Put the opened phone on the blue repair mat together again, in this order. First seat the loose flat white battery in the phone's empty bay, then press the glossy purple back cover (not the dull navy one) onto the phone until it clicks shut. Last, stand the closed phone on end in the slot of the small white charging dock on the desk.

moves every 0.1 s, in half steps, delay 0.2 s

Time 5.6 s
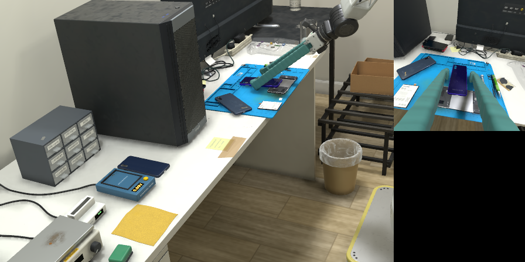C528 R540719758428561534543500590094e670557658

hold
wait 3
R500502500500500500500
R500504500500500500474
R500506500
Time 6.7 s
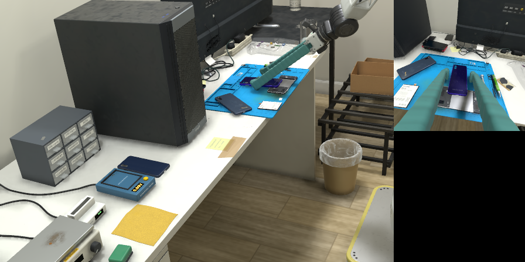C528 R540719758429561534543500590094e670557658

R501506502
hold
hold
hold
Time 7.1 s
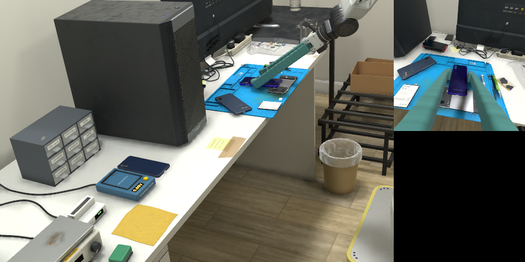C528 R540718757429562533542500591075e671557658

hold
R499506503500500500490
hold
hold
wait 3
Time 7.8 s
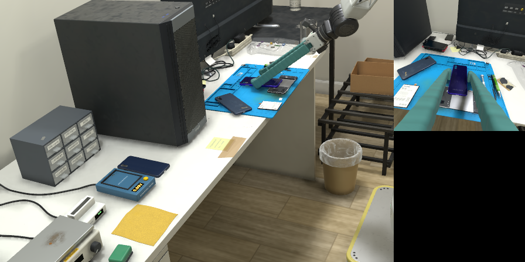C528 R540718757429562533542500591074e671557658

hold
R499502503
R499496503
R494488507
R489482511501500502500
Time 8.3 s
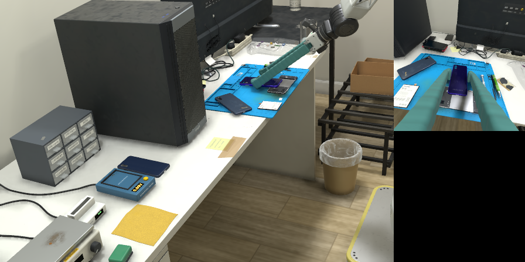C528 R540718758429562533543500591074e671557657

R478486519502500506500
R466492528505500507500
R464500529505502509500
R471502524503502507500
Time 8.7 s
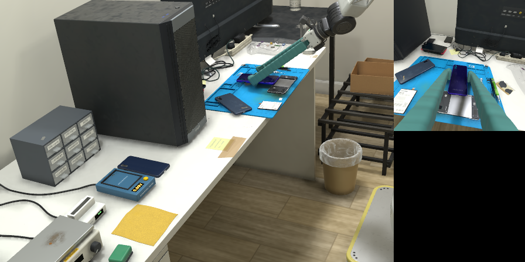C528 R536716762427559534542500591074e668557660

R481510516502500506500
R490514508
R497512503
R500508500500500500513
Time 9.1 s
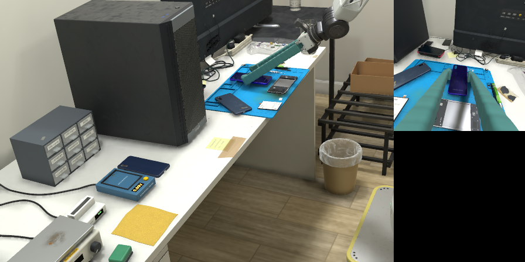C528 R531717766425556535543500590074e663558666

hold
hold
hold
hold
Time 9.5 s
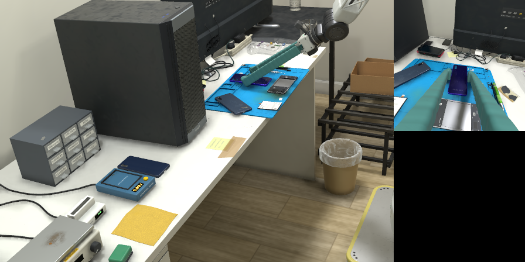C528 R531718766425556535543500590074e662559667

hold
hold
hold
hold
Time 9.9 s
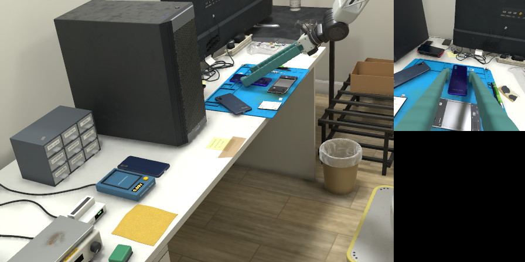C528 R531718766425556535543500590087e662559667

hold
R500494500
R499486498500500500490
R502476489503502497487
R505474474505502490500
R510474453504504483500
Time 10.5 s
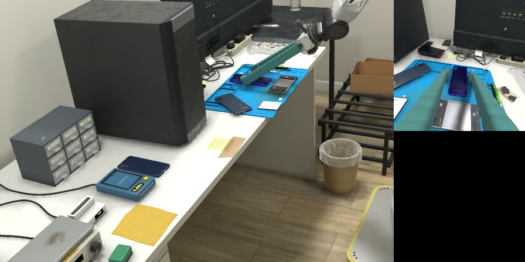C528 R531716765426557536543499590087e664558664

R512482437503504480500
R511488434502504478500
R509494441500502478500
R509498445499502481500
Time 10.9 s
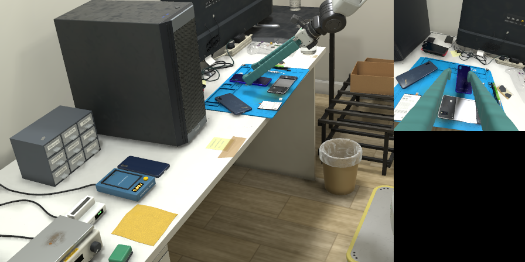C528 R534711753436565540545490588074e675556650

R508502443497502482500
R509506428493502477500
R513508411488502470500
R514510398480500465500
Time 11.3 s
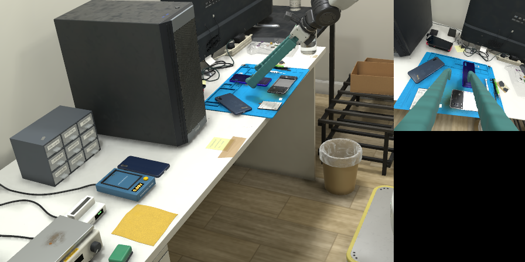C528 R536709741448574542546484587074e681555644

R515510395473500463500
R514514398465500464500
R516516402458500465500
R511518418461500470500
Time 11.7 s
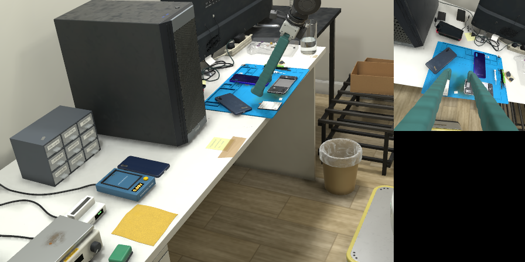C528 R540711720470591530544486589074e677556645

R508522437467500476500
R504520462477500485500
R500516483486498492500
R500510494493498498500
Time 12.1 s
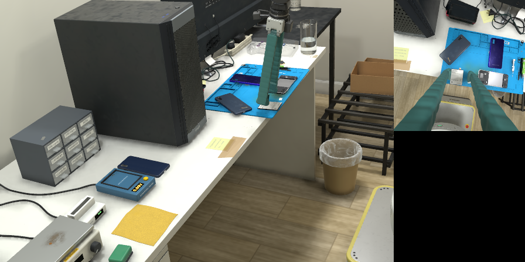C528 R542715706487599509543497590074e664557650

hold
hold
hold
R498506501
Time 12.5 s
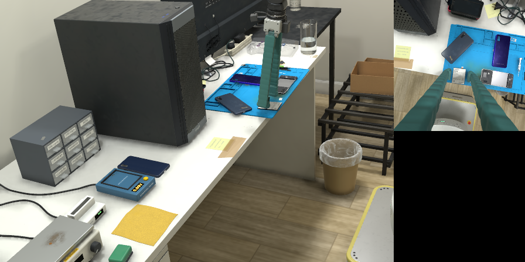C528 R542716705488599506542500591074e662557652

R498512501
R498518501
R498520501
R500520500
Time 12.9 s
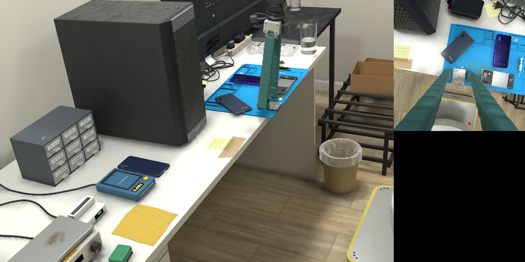C528 R542718706487599506542500591074e661557652

R502516499
R500512500
R500512500500500500490
R500512500500500500490
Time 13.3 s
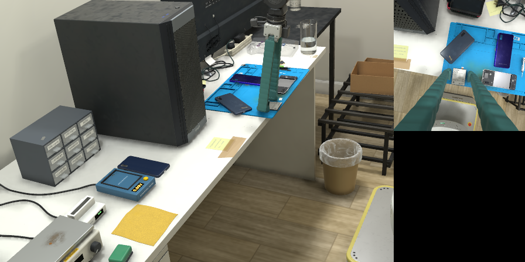C528 R542720706487599506542500591074e660557653

R500512500500500500490
hold
hold
hold
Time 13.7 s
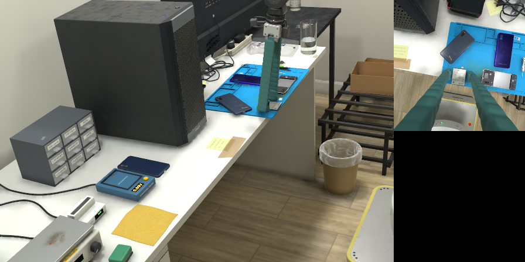C528 R542720706488599506542500591073e660557653

R500512500501500502490
R501512502500500500490
R501512502500500500490
R501514502500500500490
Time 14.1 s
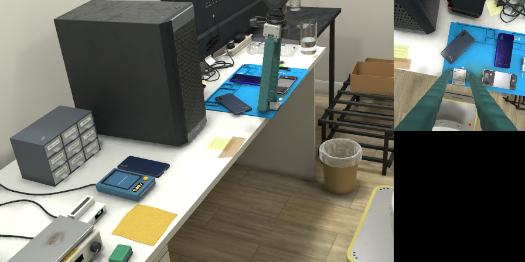C528 R542720705488599506542500591060e660557653

hold
hold
R501512502
R501510502
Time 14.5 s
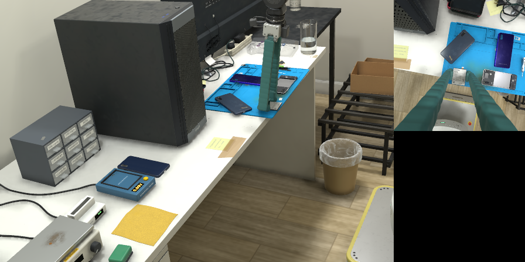C528 R542720705488599506542500591057e659557653

R501504502
R501496502
R501488502
R500484500
R500488500
R500492500
R500496500
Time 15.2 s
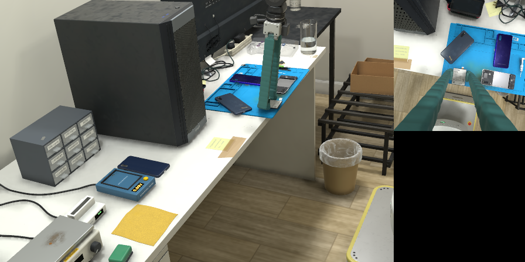C528 R542718706488599506542500591057e661557652

hold
hold
R503496507500494500500
R508490516500486500500
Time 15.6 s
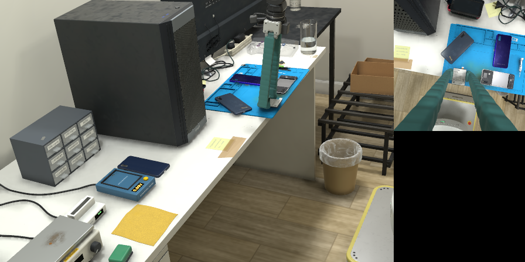C528 R542717706488599506542500591057e661557652

R513486529500474500500
R518484540501464497500
R523488549501456497500
R525494553503452497500
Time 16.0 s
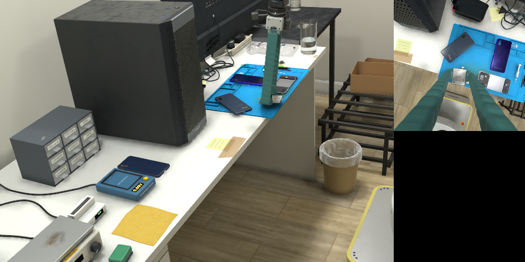C528 R545715711487599503525501597057e662557653

R527498552503450497500
R525498553503450497500
R525500553503450497500
R527500552503450497500
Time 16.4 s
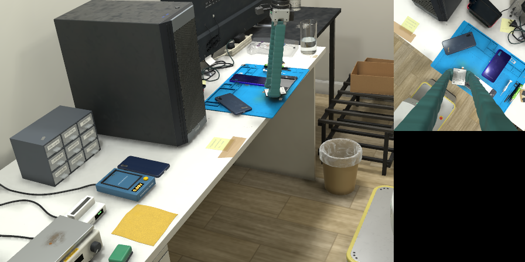C528 R550714723488599498488501599057e661558658

R527500554503450497500
R525500554503450497500
R525502553503450497500
R525500553504452499500
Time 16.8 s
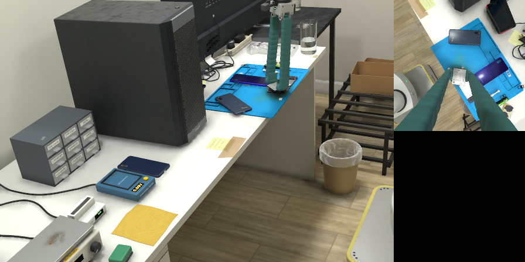C528 R556714734490599494452501588057e657559664

R525502553504452499500
R524502551504452499500
R522508545503458497500
R519512538503464497500
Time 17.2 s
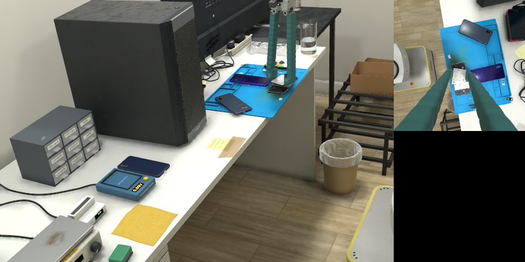C528 R561714746493599492424500565057e654560671

R513512527504476499500
R508510514504486499500
R502506506
R501502502502498499500
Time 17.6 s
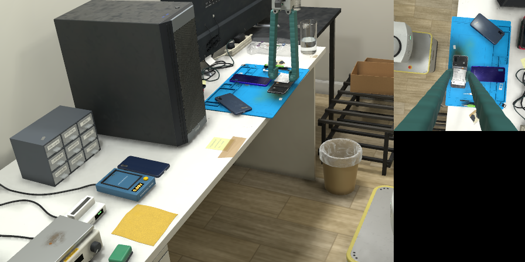C528 R564717752496600492413500548057e652562675

R500498500
hold
R500500500498500501500
R500504500
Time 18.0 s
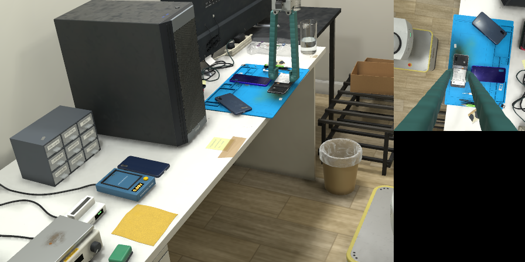C528 R564717752496600493412500548057e652561675

R499506498500498500500
R499508498
R502508499
R502508499
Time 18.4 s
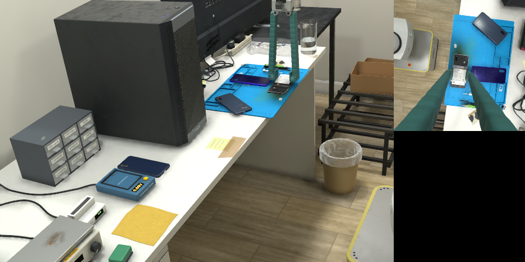C528 R564718752496600493412500547057e651562675

R500504500
R499502498
R497502497
R496502495
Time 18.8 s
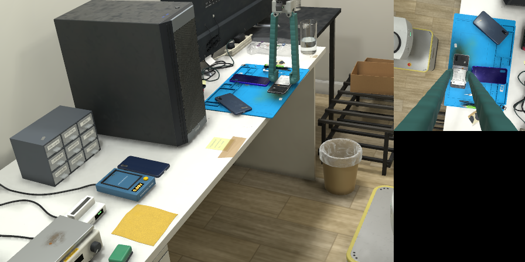C528 R564719752496600493412500547057e651562675

R495502493
R496502491
R496502491
R497502493
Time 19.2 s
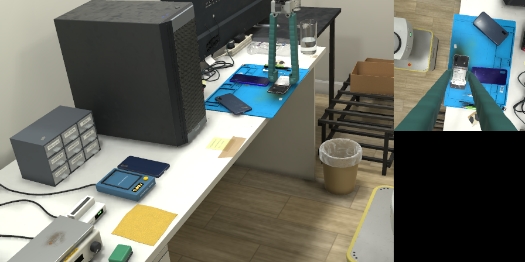C528 R564719751496600493412500547057e651562675

R496502495500500500511
hold
hold
hold
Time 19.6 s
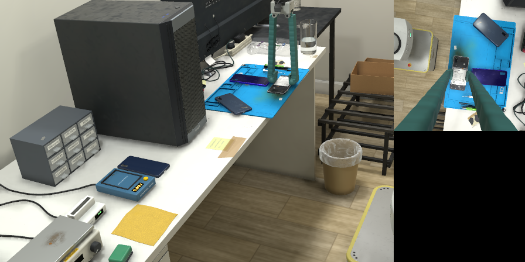C528 R563719750497600493412500547057e651562675

hold
hold
hold
hold
hold
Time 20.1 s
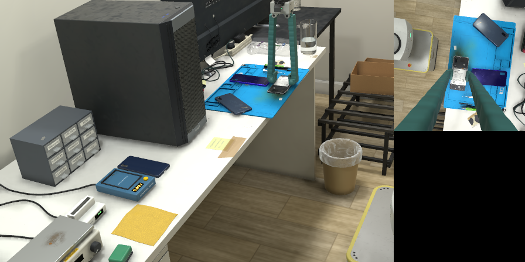C528 R563719750496600493412500547062e651562675

hold
hold
R500494500
R500488500
R502484499
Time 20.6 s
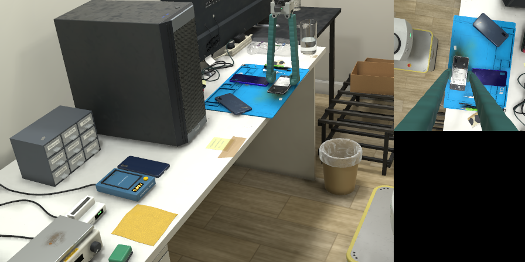C528 R563719750496600493412500547068e651562674

R502486499
R500490500
hold
hold
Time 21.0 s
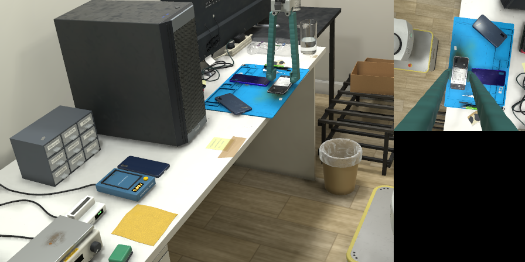C528 R563716749496600493412500547068e652561674

hold
R500500500500500500460
hold
hold
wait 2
